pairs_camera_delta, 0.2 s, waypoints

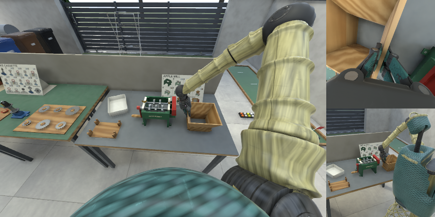R 200 39 873, 34 67 66, -94 19 29, 7. Base. Head -19 46. Camera 792, 0 -70 -72

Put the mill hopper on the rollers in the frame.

position x=+0 y=-6 z=-6 grip=-7 | base forward=+0 left=+0 turn_left=+0.0
